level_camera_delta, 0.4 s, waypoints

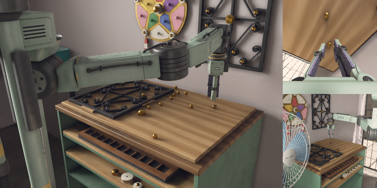R 284 402 1031, 0 100 0, 16 0 99, 24. Base. Camera 477, -1 36 93, 100 2 0

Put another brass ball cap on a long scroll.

R503540498500505500500
